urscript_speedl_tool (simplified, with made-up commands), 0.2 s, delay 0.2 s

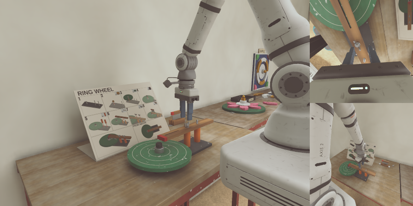R 125 228 805, 0 100 0, -43 0 90, 38. Base. Camera 370, -1 20 98, 100 3 0

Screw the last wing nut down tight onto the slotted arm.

speedl(in_tool([-0.119, 0.227, 0.002, 0.01, 0.01, -0.47]), a=5)
rq_move(167)
set_base([0.000, 0.000, 0.00])
